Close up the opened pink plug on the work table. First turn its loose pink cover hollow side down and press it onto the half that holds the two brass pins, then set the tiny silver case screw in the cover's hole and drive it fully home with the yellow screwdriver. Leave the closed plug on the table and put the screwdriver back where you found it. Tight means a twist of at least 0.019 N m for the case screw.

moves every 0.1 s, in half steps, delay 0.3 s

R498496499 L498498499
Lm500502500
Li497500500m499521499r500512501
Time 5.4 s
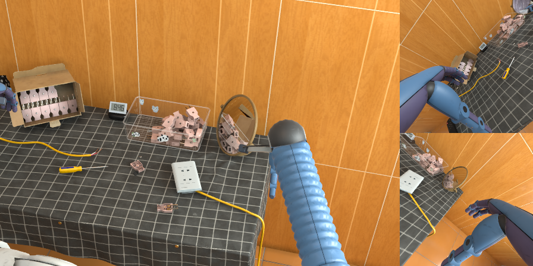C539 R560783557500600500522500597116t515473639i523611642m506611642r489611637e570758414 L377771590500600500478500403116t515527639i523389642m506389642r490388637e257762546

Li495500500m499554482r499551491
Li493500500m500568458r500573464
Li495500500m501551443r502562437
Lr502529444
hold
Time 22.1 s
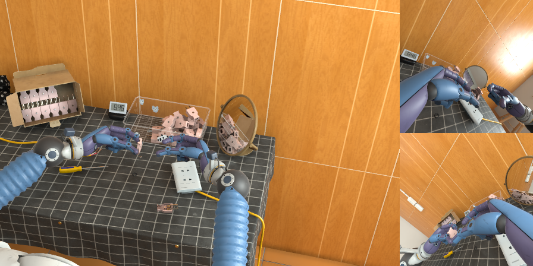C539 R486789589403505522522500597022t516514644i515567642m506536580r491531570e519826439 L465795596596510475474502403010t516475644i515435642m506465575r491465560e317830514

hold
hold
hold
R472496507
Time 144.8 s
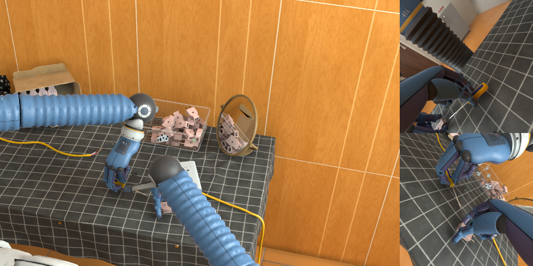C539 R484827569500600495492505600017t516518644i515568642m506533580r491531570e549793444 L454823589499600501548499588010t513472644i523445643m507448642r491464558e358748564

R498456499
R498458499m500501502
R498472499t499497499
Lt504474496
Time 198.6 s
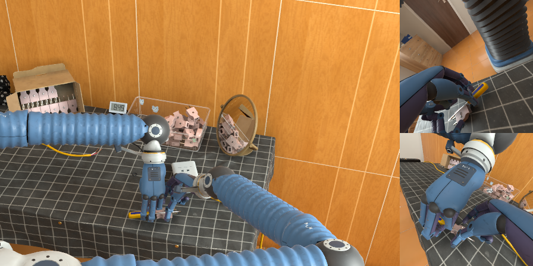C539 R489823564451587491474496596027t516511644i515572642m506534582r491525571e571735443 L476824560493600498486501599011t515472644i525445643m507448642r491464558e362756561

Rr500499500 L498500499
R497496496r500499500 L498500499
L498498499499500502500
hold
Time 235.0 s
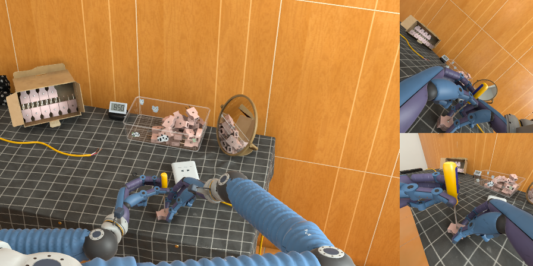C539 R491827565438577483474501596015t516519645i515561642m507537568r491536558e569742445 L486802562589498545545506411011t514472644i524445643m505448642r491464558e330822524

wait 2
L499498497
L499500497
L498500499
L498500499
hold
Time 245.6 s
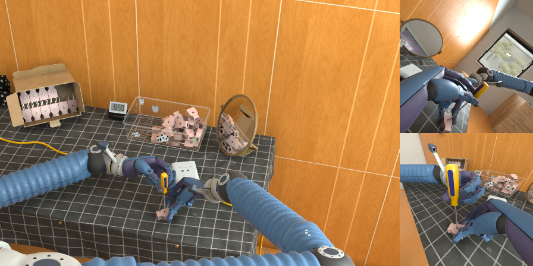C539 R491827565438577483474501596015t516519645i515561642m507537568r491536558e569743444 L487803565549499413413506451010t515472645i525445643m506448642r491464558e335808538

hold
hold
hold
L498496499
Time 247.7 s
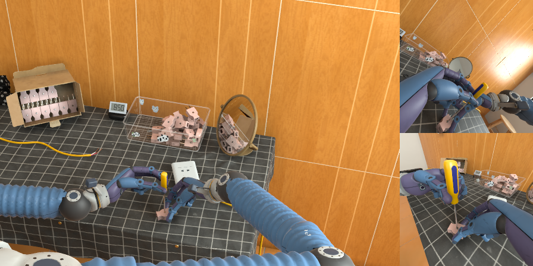C539 R491827565438577483474501596015t516519645i515561642m507537568r491536558e569743444 L486802564599499484484507402010t514472645i523445643m505448642r491464558e309798546

L506498478501424498500e619584416
L505498485499444497500e598558433
L503498493499472497500
hold
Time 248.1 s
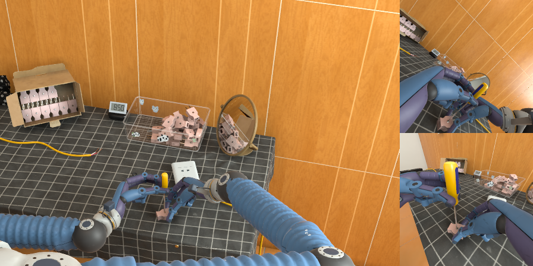C539 R491827565438577483474500596015t516519645i515561642m507537568r491536558e569743444 L486802562594500535534508406010t514472645i524445643m505448642r491464558e322813534

hold
hold
hold
hold
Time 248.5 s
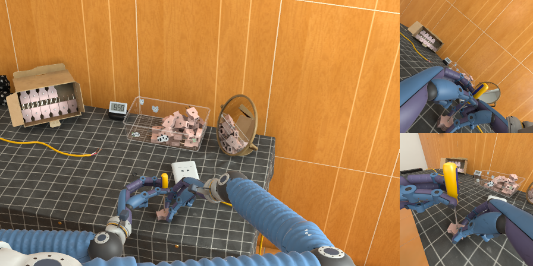C539 R491827565438577483474500596015t516519645i515561642m507537568r491536558e569742445 L486802562586499551551507414010t513472644i524446643m505448642r491464558e334821525

L499498497
hold
L498500499
L498500499t504473498
L498502499
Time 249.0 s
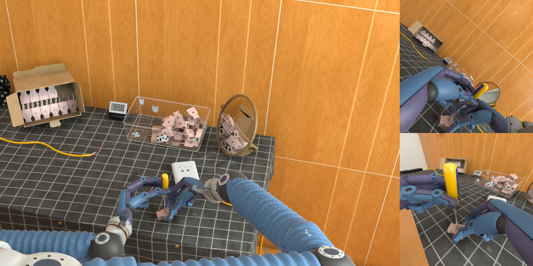C539 R491827565438577483474500596015t516519645i515561642m507537568r491536558e569742444 L486802562586499551551507415010t513472644i524446643m505448642r491464558e334821525

L498502499500502500500
L496502503498516499500
L494502508498530499500
L490502511500538500500e439462544
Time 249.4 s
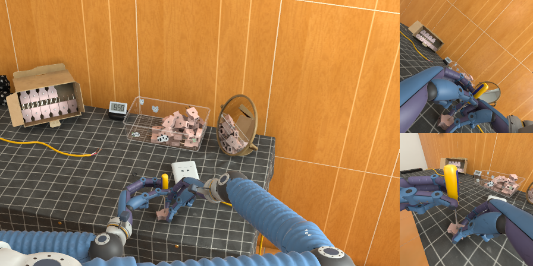C539 R491827565438577483474500596015t516519645i515561642m507537568r491536558e569742444 L486803562586499551551507414010t514472645i524446643m505448642r491464558e334821525

L493500510500540500500e439456549
L496500509499540502500
L496500509499540502500
L496500509500542500500
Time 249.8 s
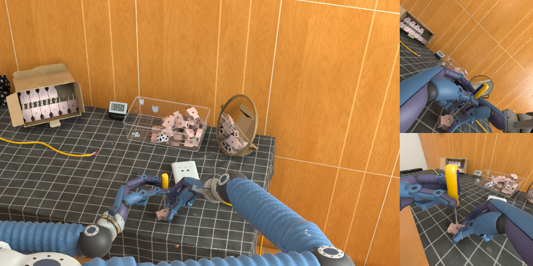C539 R491827565438577483474501596015t516519645i515561642m507537568r491536558e569743445 L486803563595498533533506406010t515472645i524445643m505448642r491464558e326817530

L496500509500542500500
L496500509499540502500
L498500510499540502500
L498500510500540500500
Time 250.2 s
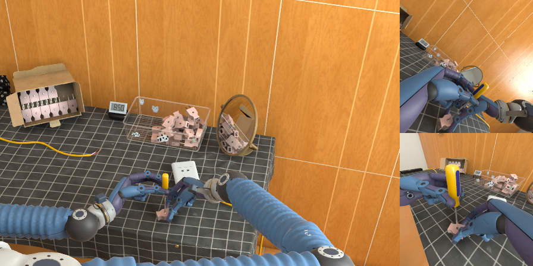C539 R491827565438577483474501596015t516519645i515561642m507537568r491536558e569743444 L486803563600498508508506401010t515472645i524445643m505448642r491464558e315808538

L500500509500542500500
L500500509502542501500
L500500509502540501500t501473496m500510495
L500500509500540500500
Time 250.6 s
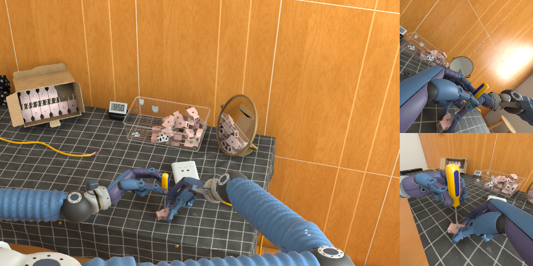C539 R491827565438577483474501596015t516519645i515561642m507537568r491536558e569743444 L487803564597498477477506403010t515472645i524445643m505448642r491464558e309802543

L501500507499540502500
L501502507499540502500
L503502508500540500500
L504502506500540500500
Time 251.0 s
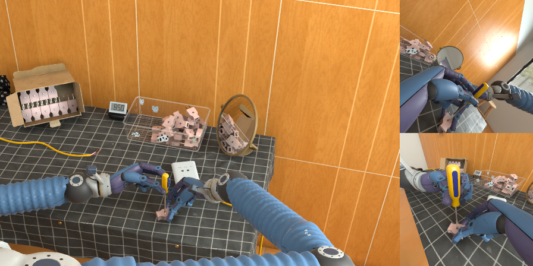C539 R491827565438577483474501596015t516519645i515561642m507537568r491536558e569743444 L487803564586499450450506414010t515472644i524445643m506448642r491464558e312810536

L504500506500540500500e562486514
L504500506500540500500
L506500505500540500500
L506500505500540500500
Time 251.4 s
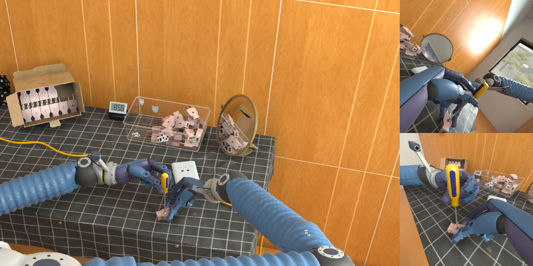C539 R491827565438577483474501596015t516519645i515561642m507537568r491536558e569743444 L487803565571499430430506429010t514472644i524445643m506448642r491464558e323814533

L505500504502536501500e571460527
L502500501503524499500
hold
hold
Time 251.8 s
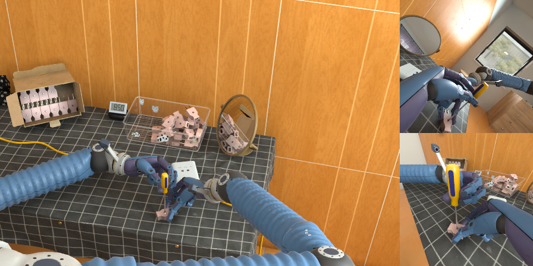C539 R491827565438577483474501596015t516519645i515561642m507537568r491536558e569743444 L487803565546498411411506454010t514472644i524445643m506448642r491464558e336809537

hold
L498500499
hold
hold
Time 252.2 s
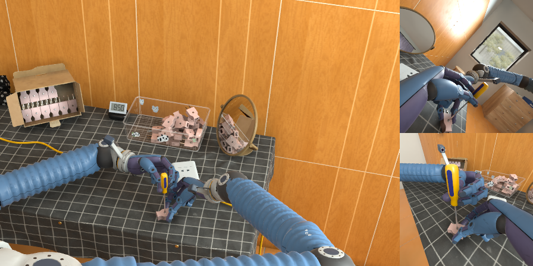C539 R491827565438577483474501596015t516519645i515561642m507537568r491536558e569742444 L487803565539499408408507461010t514472644i524445643m506448642r491464558e341805539

L498496499
L498492499
L499488497
L499484497500496500500t504474497
L494488495499472502500
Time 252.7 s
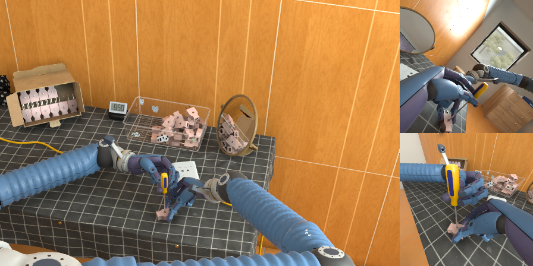C539 R491827565438577483474500596015t516519645i515561642m507537568r491536558e569743444 L487803565539499408408507461010t514472644i524445643m506448642r491464558e341805539

L486496491499448502500
L483498490500440500500
L485494489500442500500
R498498499 L490496489500446500500
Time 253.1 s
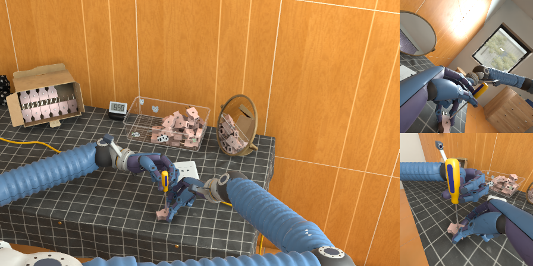C539 R491827565438577483474500596015t516519645i515561642m507537568r491536558e569742444 L488801565546499411412506454010t514472644i524445643m506448642r491464558e337807539

L493498488500448500500
L494494484501452498500
L492492485502458496500e461394583
L492494489501460498500e485420559
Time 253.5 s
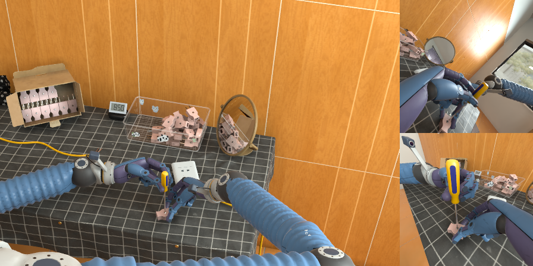C539 R491827565438577483474500596015t516519645i515561642m507537568r491536558e569743444 L487802565578500438438505422010t514472644i524445643m506448642r491464558e318814533

L494500489500460500500e503472521
L496500489500458500500e512512493
L498498486500454500500e524554463
L500496482500440500500e548584441
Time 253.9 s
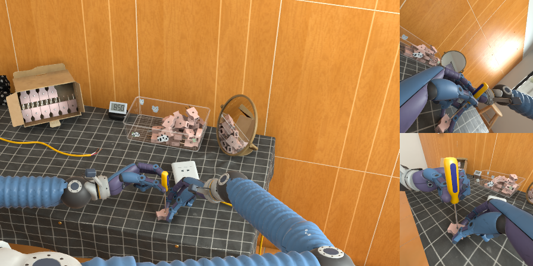C539 R491827565438577483474500596015t516519645i515561642m507537568r491536558e569743444 L487801564592499462462507408010t514472644i524445643m506448642r491464558e308796547

L501498478500424500500
L504496478500420500500
L506496478501424498500e619584416
L505496485501444498500e598556438
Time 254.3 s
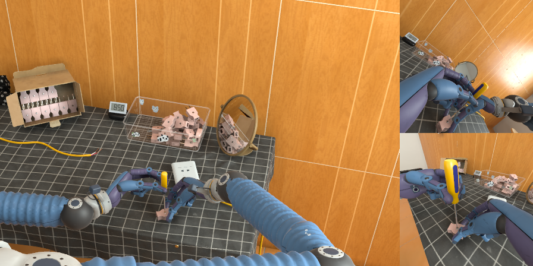C539 R491827565438577483474501596015t516519645i515561642m507537568r491536558e569743444 L486802563600500500500506400010t514472644i524445643m506448642r491464558e312803542

L503496493501472498500
hold
L497496501
R496498498
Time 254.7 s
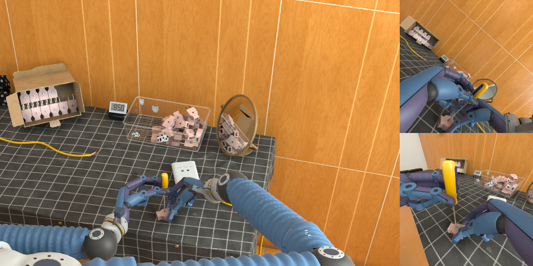C539 R491827565438577483474500596015t516519645i515561642m507537568r491536558e569743444 L486802562588500548548507412010t514472644i524445643m506448642r491464558e332819527

hold
L500496500t505474498
hold
R498496499
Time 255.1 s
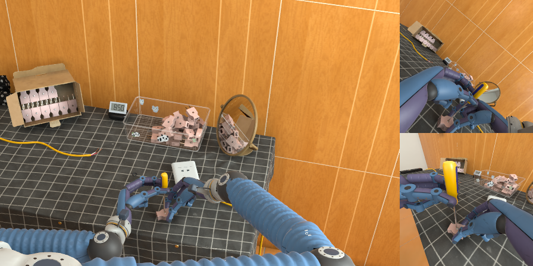C539 R491827565438577483474500596015t516519645i515561642m507537568r491536558e569743444 L486802562586499551551507414010t514472644i524445643m506448642r491464558e334820526

hold
hold
hold
hold
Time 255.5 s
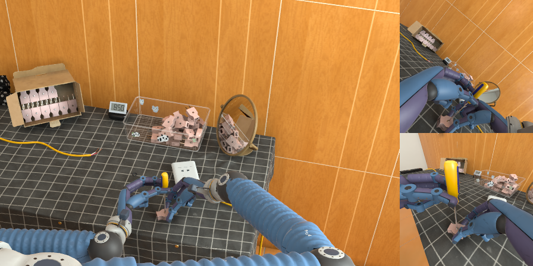C539 R491827565438577483474501596015t516519645i515561642m507537568r491536558e569743444 L486802562586499551551507414010t515472644i524445643m506448642r491464558e334820526

L496498503498500499500
L496500505
L495502502
L496502500
L498502499
L498502499501502498500
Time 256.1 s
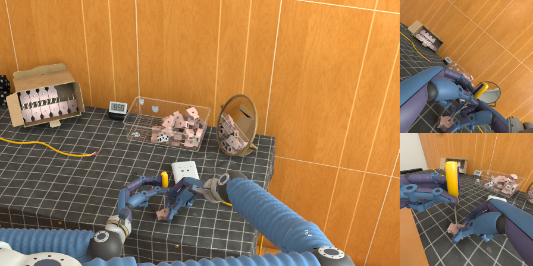C539 R491827565438577483474501596015t516519645i515561642m507537568r491536558e569743444 L486802563586499551551506414010t515472644i524445643m506448642r491464558e333820526

L496502503501516498500
L495502506500530500500
L493500510500538500500e440462543
L494500508500540500500e441456545
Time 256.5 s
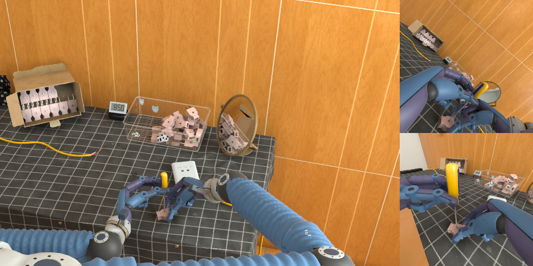C539 R491827565438577483474500596015t516519645i515561642m507537568r491536558e569743444 L486803563586499551551506414010t515472645i524445643m506448642r491464558e333821526

R498498499 L494500508499540502500t502474497i496518492e447454543
L495502506499540502500e451456539
L496500509500540500500e456456537
L498500510500540500500
